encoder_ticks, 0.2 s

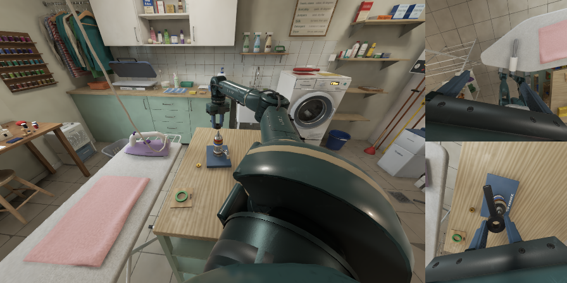R joints 101 76 -96 52 -91 95 6, 410 -664 227, 1 0 -100, -49 -87 0, 35. L joints -24 136 37 88 131 -94 25, 436 322 427, 0 0 -100, 0 -100 0, 110. Torso joints 478. Base. Head -58 33. Camera 76 -75 566, 44 -71 -55, -85 -53 0
3193,2913,958,2643,1016,3127,2111,35,1775,3601,2472,3055,3544,974,2333,110,478,0,0,2048,1385,2426

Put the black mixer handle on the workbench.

3163,2943,957,2764,1030,3100,2186,29,1775,3601,2472,3054,3544,974,2332,110,478,0,0,2048,1385,2426
